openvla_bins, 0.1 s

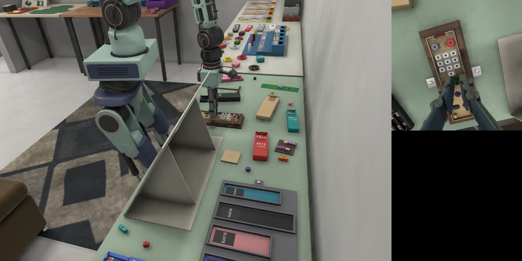R 69 -73 1070, 7 82 56, -28 56 -78, 14. Base. Camera 588, -6 -83 -56

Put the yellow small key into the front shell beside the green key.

128 125 126 128 128 128 26 128 128 128
